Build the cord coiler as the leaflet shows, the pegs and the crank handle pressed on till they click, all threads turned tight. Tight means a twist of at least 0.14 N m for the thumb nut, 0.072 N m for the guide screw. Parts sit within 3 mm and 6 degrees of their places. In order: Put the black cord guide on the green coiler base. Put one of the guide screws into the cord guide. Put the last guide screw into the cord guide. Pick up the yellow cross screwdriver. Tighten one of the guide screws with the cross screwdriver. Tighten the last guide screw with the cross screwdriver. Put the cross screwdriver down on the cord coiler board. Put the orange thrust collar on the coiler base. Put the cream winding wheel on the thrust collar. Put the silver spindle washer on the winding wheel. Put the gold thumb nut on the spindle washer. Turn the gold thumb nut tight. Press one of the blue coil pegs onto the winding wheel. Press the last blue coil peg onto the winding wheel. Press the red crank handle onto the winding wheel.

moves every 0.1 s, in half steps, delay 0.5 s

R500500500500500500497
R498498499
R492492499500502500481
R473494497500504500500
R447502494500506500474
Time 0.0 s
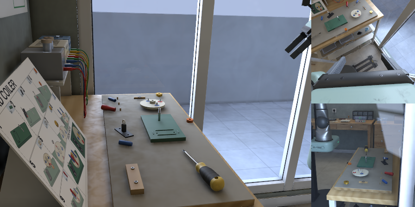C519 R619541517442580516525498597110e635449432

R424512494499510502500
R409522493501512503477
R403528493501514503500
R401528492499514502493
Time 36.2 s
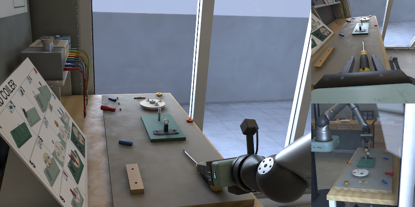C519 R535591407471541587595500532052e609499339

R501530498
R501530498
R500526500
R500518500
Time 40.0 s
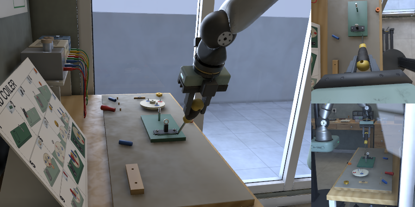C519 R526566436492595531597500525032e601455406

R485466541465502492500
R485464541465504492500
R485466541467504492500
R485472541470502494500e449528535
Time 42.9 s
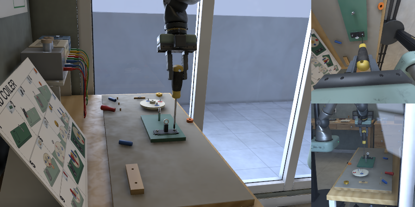C519 R518556470506594465598501520032e578467435

R501510498500500500500
hold
R498510499510500501507
R498510499520500503500
R500508500524500504507
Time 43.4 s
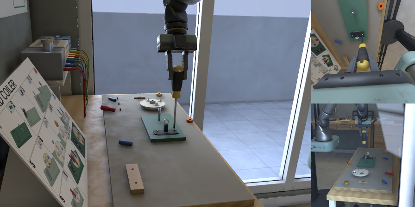C519 R518556470506594465598501520032e578467435

R499506502524500504500
R497506501524500504500
R497504501524500504500
R499504502523500506500
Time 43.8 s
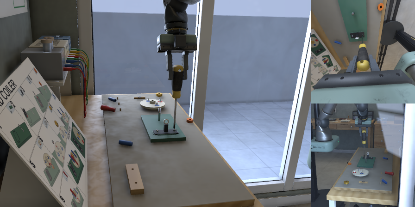C519 R518556470506595470598501520033e579466432

R499502502523500506500
R499502502516500504500
hold
hold
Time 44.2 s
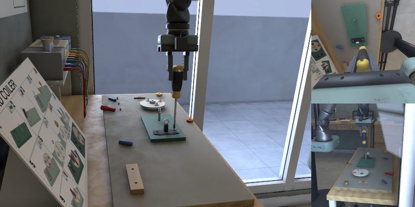C519 R518556470503599487598500520033e583463427

hold
R501498498500500500490
hold
R500500500
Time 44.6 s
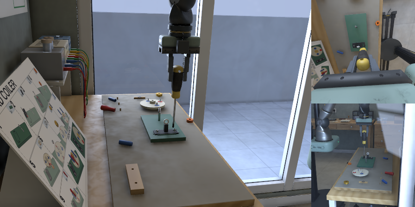C519 R518557471500600500598500520033e585461423

hold
hold
hold
hold
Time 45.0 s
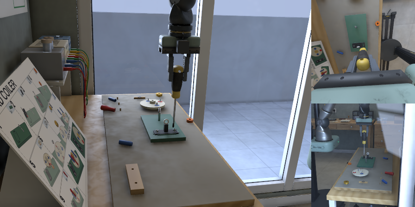C519 R518557470500600500598500520032e586461423

hold
R500500500500544500500e490506486
R499500502500588500500
R500500500500602500500
R502500501500602500500e483510475
R502500501500602500500
R500500500500602500500
R502500501500602500500e480516472
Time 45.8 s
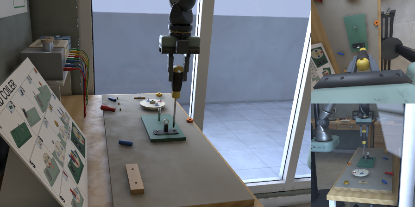C519 R518557471500600500600500496032e584462421

R500500500500602500500
R501500498500602500500
R502500501500604500500e477520469
R500500500498604499500
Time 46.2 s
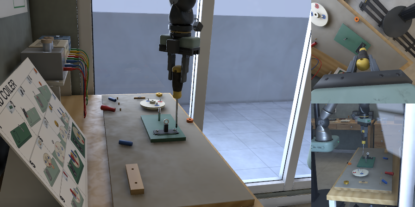C519 R518557471500600500567500426032e581464415

R498500499500602500500
R502500501500602500500e476528466
R501500498500602500500
R501500498500602500500
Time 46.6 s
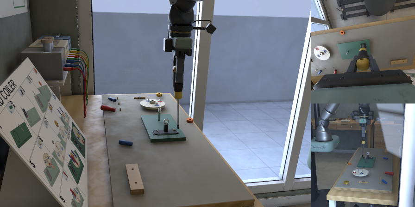C519 R518557471500600500494500400032e576468408

R500500500500604500500e474532472
R500500500500604500500
R499500497500602500500e473538473
R500500500500602500500
